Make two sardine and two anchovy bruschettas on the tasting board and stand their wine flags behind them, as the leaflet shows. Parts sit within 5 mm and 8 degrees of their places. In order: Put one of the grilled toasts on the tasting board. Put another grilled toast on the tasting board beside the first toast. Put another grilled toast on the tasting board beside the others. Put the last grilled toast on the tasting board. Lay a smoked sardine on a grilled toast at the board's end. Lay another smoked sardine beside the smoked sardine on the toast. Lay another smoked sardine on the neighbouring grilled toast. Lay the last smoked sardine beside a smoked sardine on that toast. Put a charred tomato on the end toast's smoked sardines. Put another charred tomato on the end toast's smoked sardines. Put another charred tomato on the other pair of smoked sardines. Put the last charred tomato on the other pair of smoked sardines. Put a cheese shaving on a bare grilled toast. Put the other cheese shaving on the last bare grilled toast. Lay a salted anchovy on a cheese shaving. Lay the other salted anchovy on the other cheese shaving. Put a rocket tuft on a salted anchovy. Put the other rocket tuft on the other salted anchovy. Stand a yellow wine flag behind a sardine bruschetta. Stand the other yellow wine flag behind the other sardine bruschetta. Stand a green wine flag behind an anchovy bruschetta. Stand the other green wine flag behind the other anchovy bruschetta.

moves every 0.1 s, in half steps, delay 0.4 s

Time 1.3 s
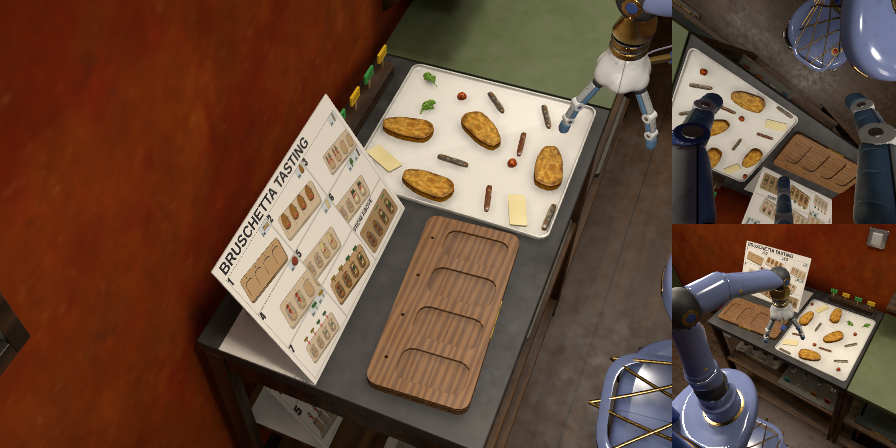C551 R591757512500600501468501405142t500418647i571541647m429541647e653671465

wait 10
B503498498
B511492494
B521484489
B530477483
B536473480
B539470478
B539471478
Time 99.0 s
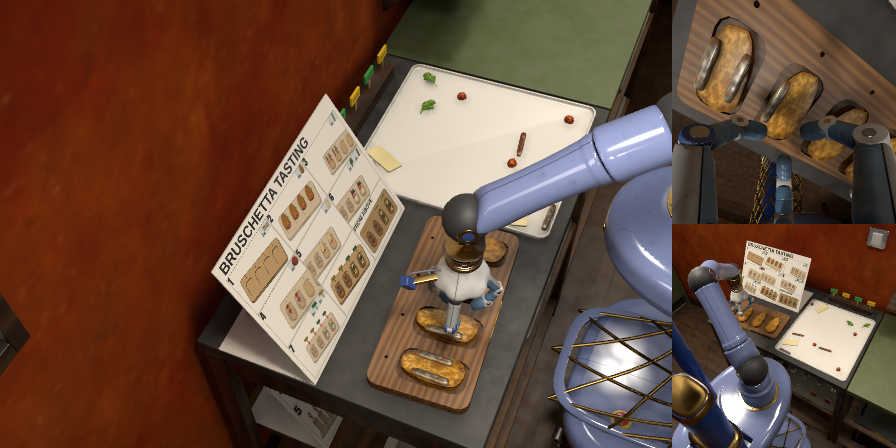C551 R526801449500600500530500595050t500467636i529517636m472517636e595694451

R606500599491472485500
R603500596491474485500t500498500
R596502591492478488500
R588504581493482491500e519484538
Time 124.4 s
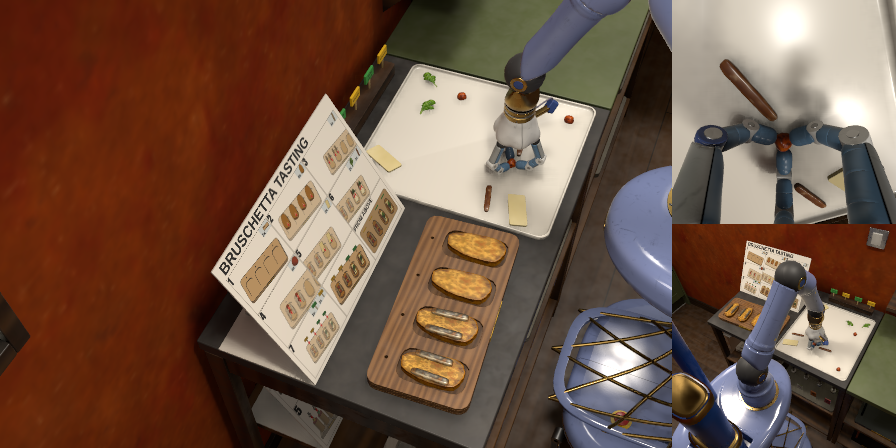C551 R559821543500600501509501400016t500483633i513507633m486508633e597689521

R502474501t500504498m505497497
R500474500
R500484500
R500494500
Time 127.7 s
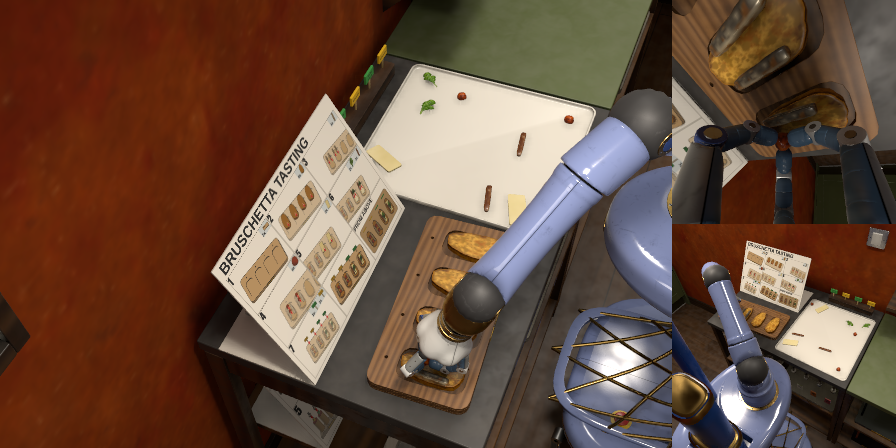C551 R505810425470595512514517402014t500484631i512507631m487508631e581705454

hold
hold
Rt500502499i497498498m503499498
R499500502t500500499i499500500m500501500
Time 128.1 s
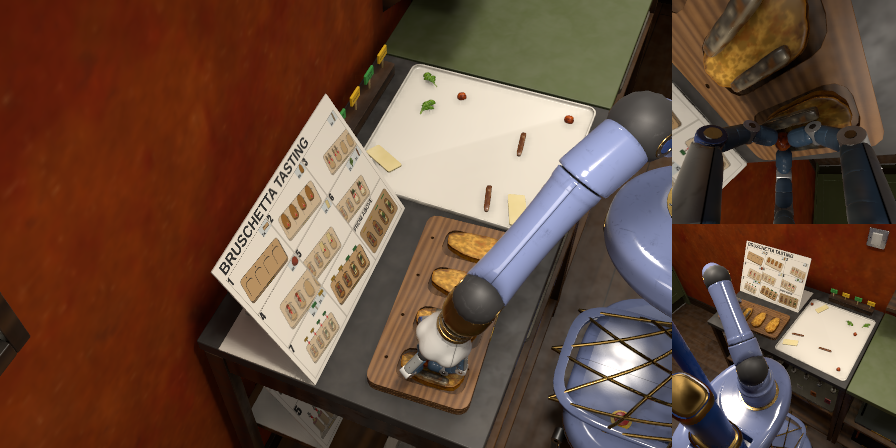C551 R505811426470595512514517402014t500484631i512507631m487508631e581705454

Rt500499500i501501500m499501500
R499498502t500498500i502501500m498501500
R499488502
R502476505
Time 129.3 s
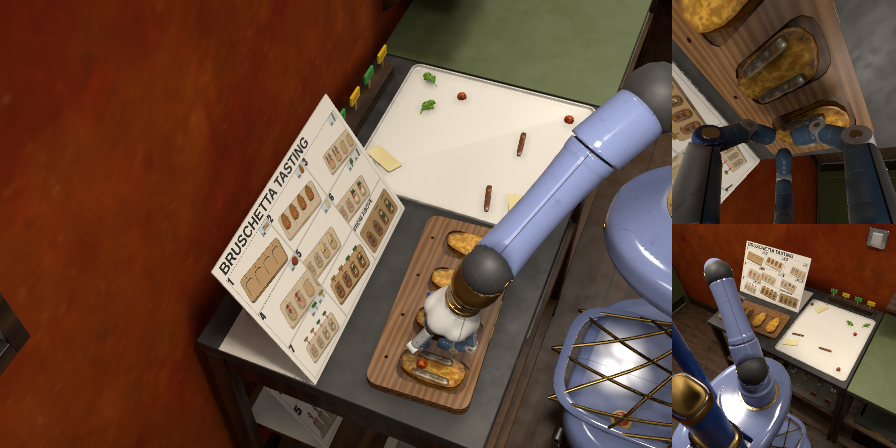C551 R513802441471595511507514401021t500481633i516509632m484509632e589692463

R570500623492528492500
R570500623491528492500
R570502621491530492500
R570502621492532492500
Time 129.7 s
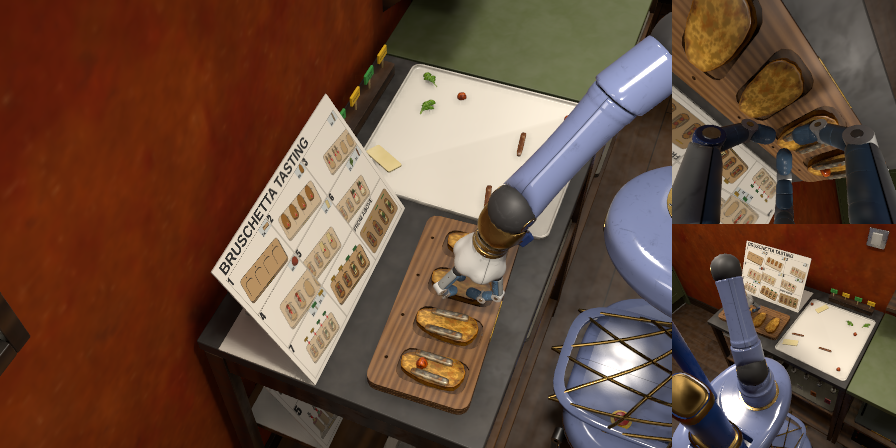C551 R527801462475596509492507401022t500481633i516509633m484510633e598682476

R570502621492532492500
R570502621493532491500
R568502622493532491500
R568500622495532491500
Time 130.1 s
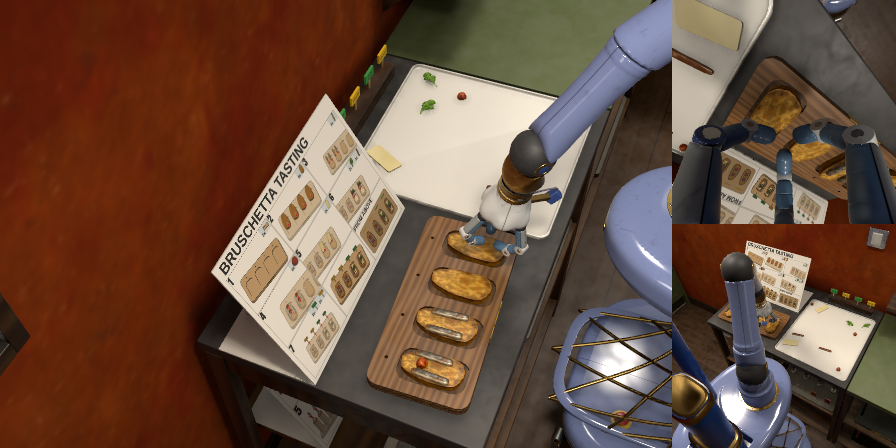C551 R542802488481598507472501404022t500481633i517509633m484510633e607677489

R570500621495530491500
R570500621495530491500
R570502621497528492500
R570502623497528492500e497506538
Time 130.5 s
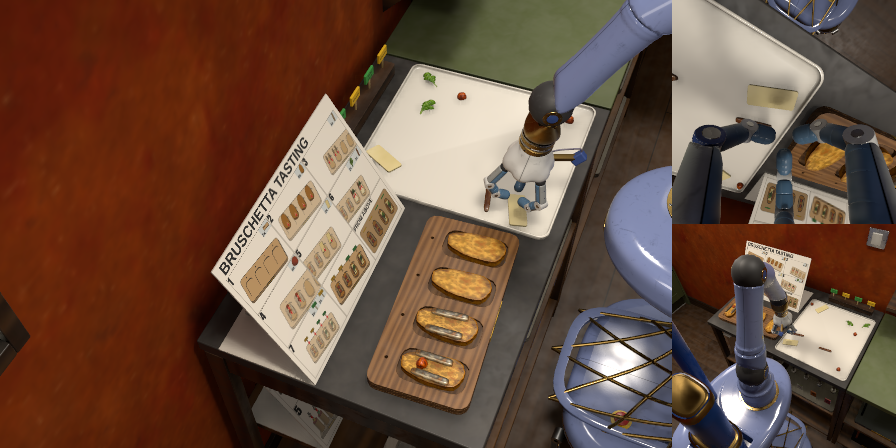C551 R559802517488599504448497415022t500481633i517509633m484510633e613675498

R570502623498526490500
R569502620499524491500
R565502612499522493500
R559502601500518494500
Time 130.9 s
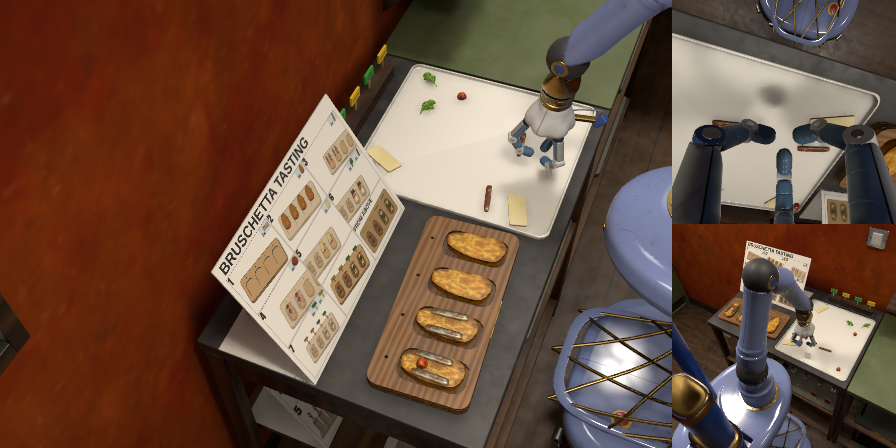C551 R575802542494600502431497428022t500481633i517509633m484510633e616675507

R544502580502512496500
R529500554502506496500
R514500528501504498500
R504500510
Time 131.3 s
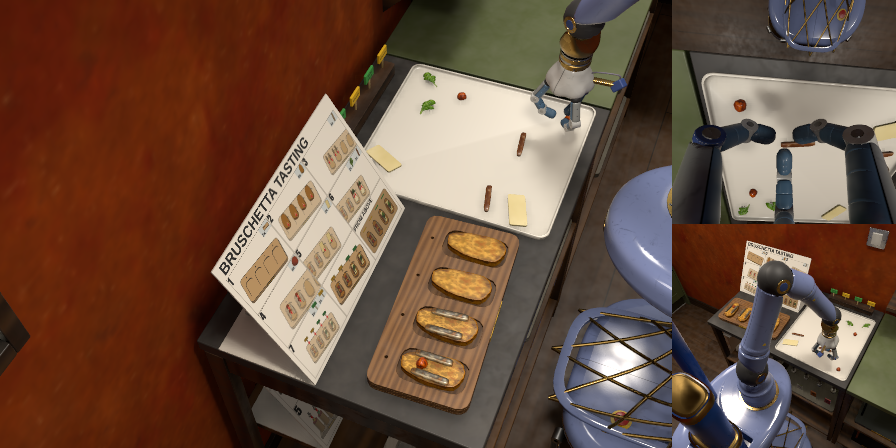C551 R587803562498600500421499438022t500481633i517509633m484510633e615679517

hold
hold
hold
hold
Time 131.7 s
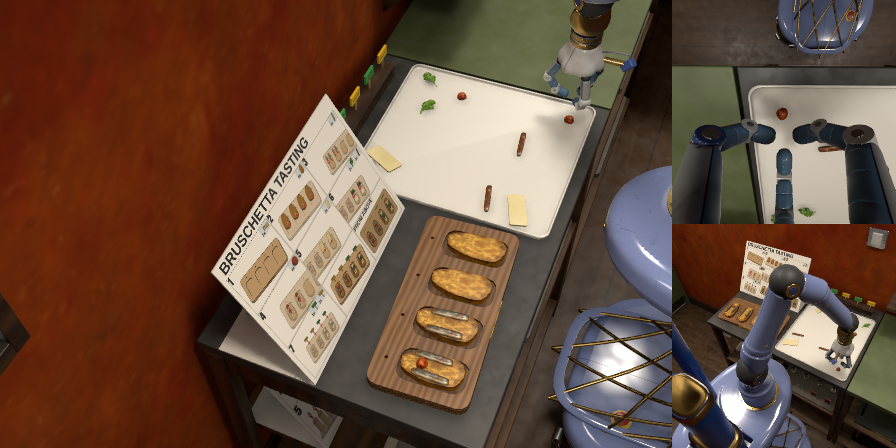C551 R593803572500600500418500442022t500481633i517509633m484510633e615680521

hold
R500522500t500495500i504503500m495502500
R500548500
R500568500501500498500m496502500
R501574498
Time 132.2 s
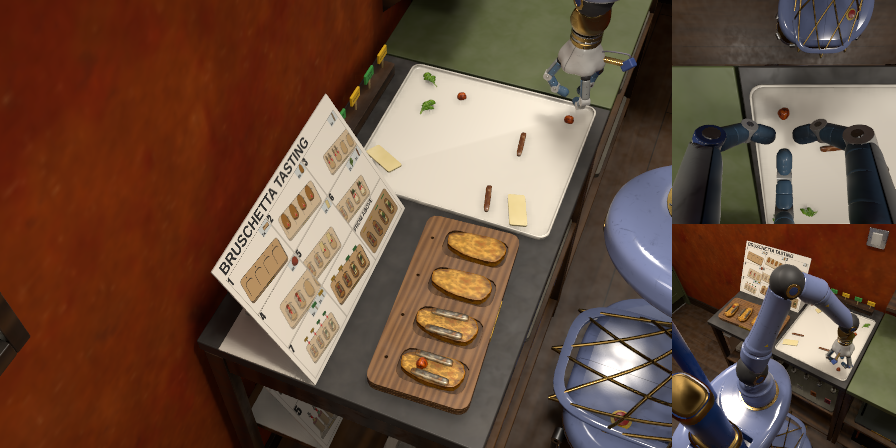C551 R593803572500600500418500442022t500481633i517509633m484510633e614680521

R501560498i501500500
R500536500
R500516500
hold
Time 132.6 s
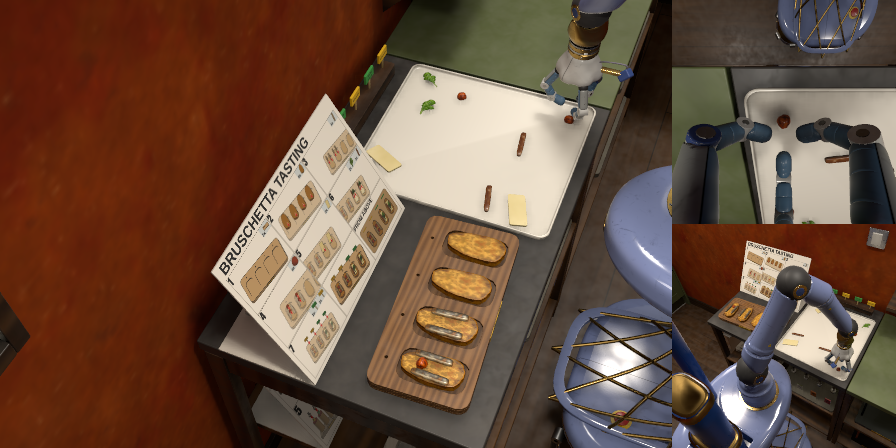C551 R593814572501600500418501442031t500477633i520512633m480512633e609686529

hold
Rt500505500i496497500m504498500
Ri492495500m508495500
Ri496498500m504498500
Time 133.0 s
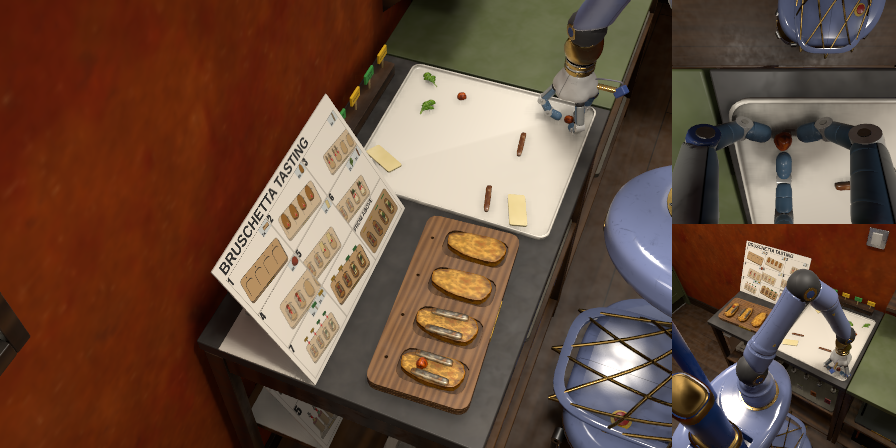C551 R593821572501600500418501442032t500476632i521512632m479512632e608688532

Rt500503501i496498501m504498501
R500502500i497499501m503498501
Rt500503501
R500500500t500499500i499500500m501500500
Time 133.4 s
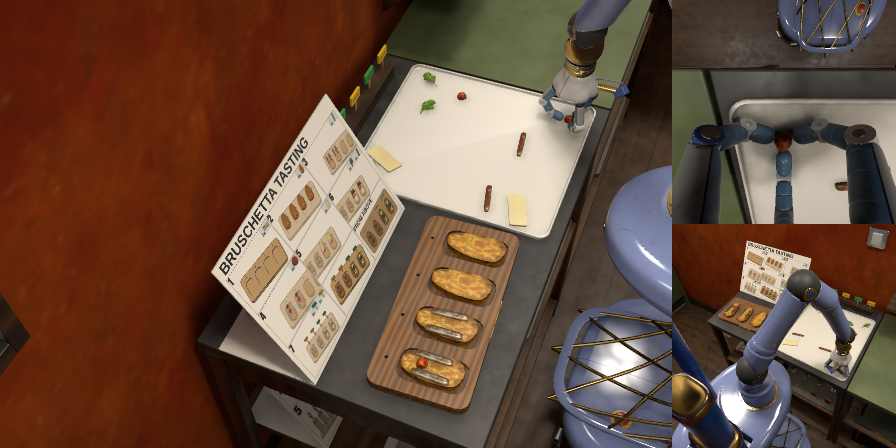C551 R593821572501600501418501442020t500481632i515508632m485509632e608688532

R500496500t500501499i497498498m503499498
R501488498t500503497i495497496m505497496
R501478498t500505496i494496495m506496495
R500472500t500504497i495497496m505497496
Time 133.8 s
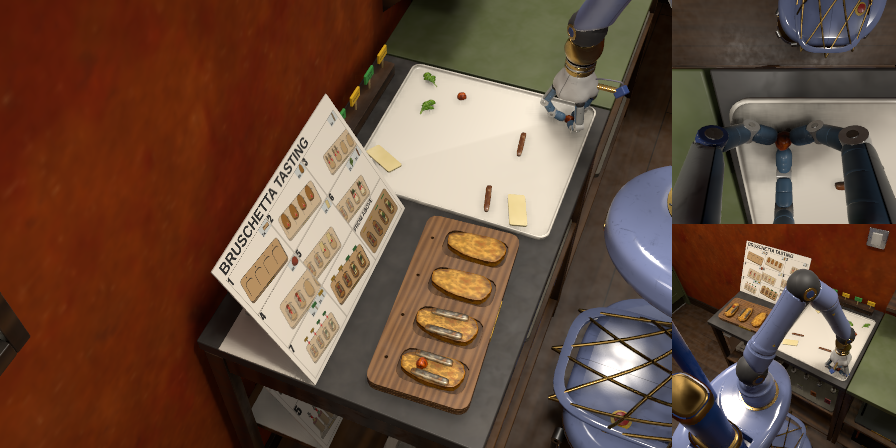C551 R593820572501600501418501442016t500483633i514508633m487508633e608688532

R499472502t500505498i494496497m506496497
R500478500
hold
Ri494496496m506496496
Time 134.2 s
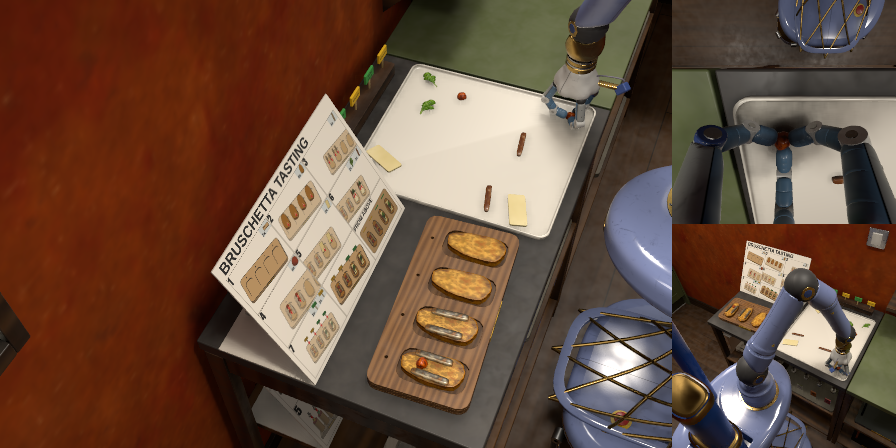C551 R593817572501600501418501442014t500483631i512507631m488507631e609686529

hold
hold
R497478497
R493458486500502500500
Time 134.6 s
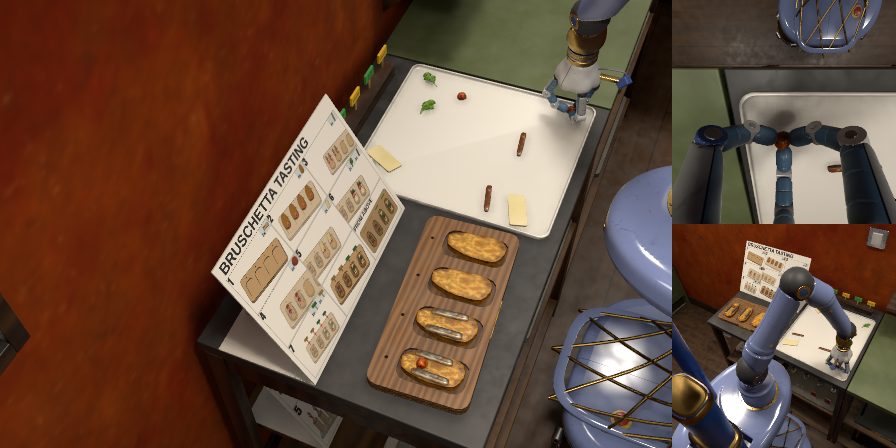C551 R593814572501600501418501442014t500483632i512507632m488507632e610685527

R479446458501506503500
R463446428500512504500
R449460400500516504500
R441480384501518507500
R436492375501522507500
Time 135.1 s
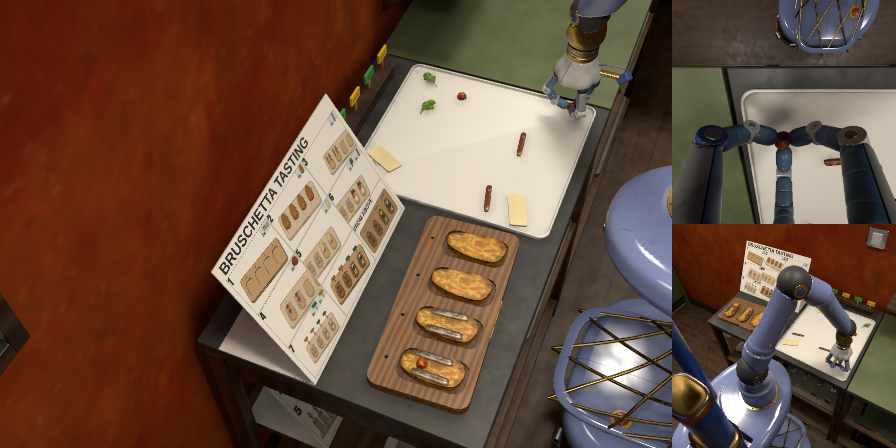C551 R592808570501600501418501443014t500483632i512507632m488507632e613681521

R435498372499524508500
R435500372499524508500
R436500375499524508500
R435500372498526510500
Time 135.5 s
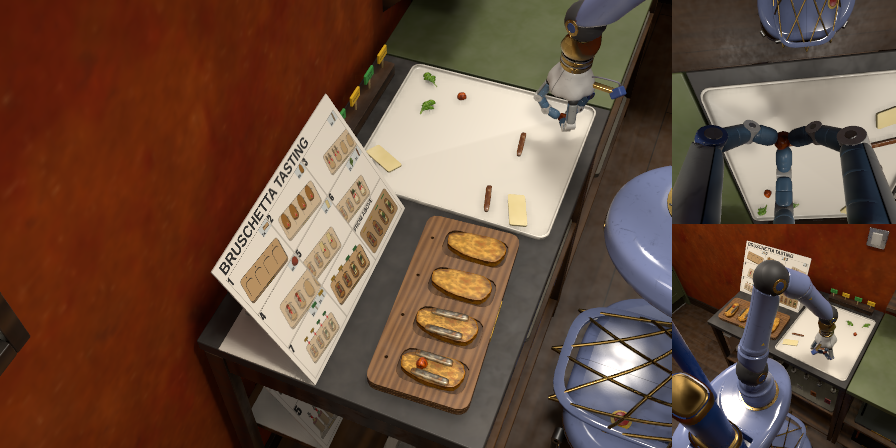C551 R579801545496600503410498456014t500483632i512507632m488507632e617675506

R435500372497526512500
R436500373497526512500i495495496
R435500372497528512500e476508444
R433500372497528512500
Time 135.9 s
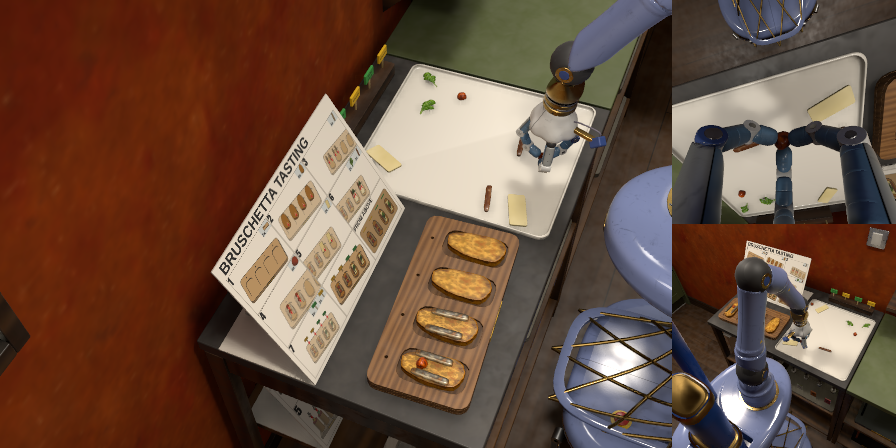C551 R566801522491599505405493470014t500483632i512507632m488507632e616674496

R434500370497528512500
R436500373497526512500
R436500373495526511500
R435502371495524511500
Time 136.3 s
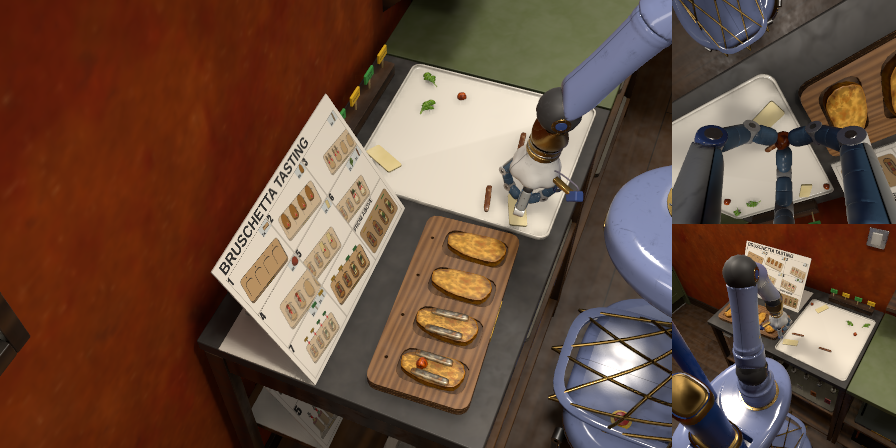C551 R552801496485599507402485490014t500483632i512507632m488507632e611675485

R435502372495524511500
R433500372495522511500
R433502372495520511500
R436506375495518511500m505495496
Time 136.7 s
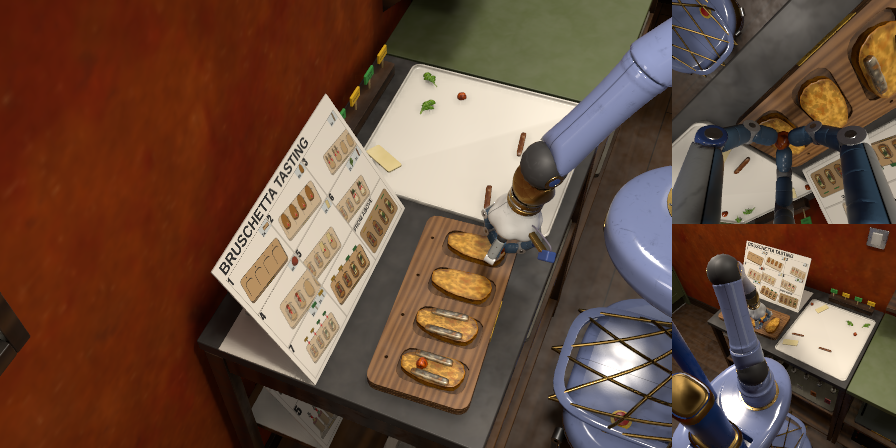C551 R538801469479597510403478509014t500483632i512507632m488507632e605680470

R439512378496518509500
R447526399497514507500
R458540424498508506500
R476542459
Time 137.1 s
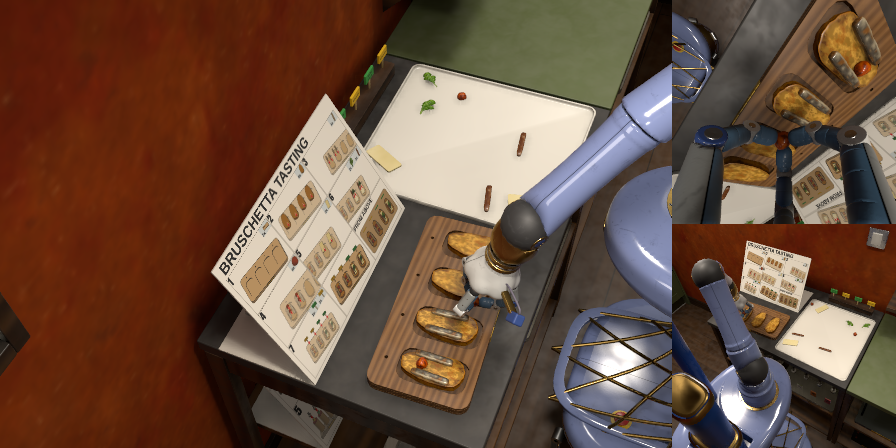C551 R524801442474596511407472525014t500483632i512507632m488507632e599690453

R490536487498500504500
R497522501
hold
hold
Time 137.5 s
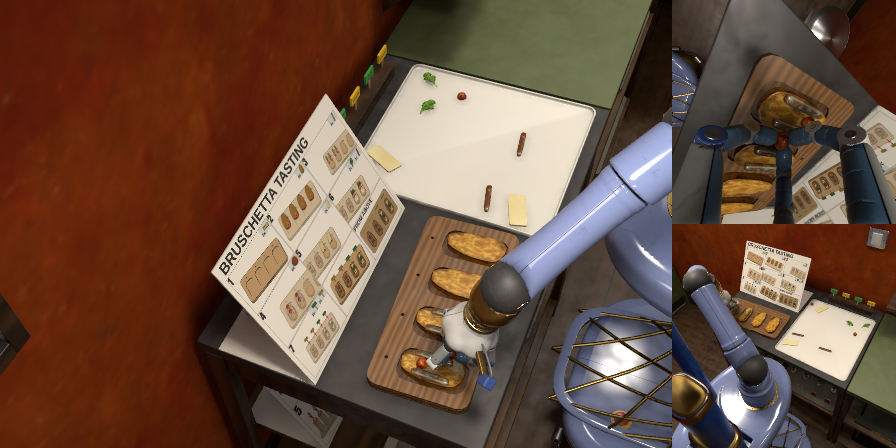C551 R514808423471595513411468533014t500483632i512507632m488507632e594702442

hold
hold
hold
hold
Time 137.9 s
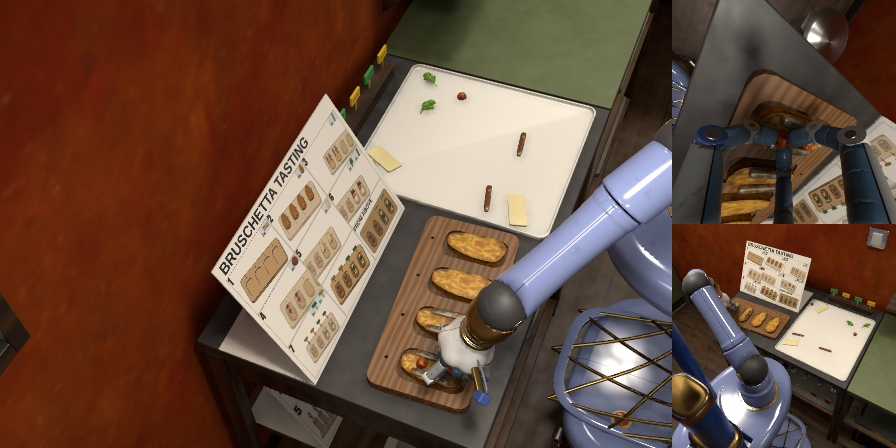C551 R513811423470595512412467533014t500483632i512507632m488507632e593703441

R500502500t500503499i498497498m503498498
R497502501t500499500i499500500m501500500
Ri501501500m499500500
R499498502t500498500i502501500m498501500
R500488500t500498500i502501500m497501500
R500476504i502501500m498501500
R503462523t500500499i502501500m497502500
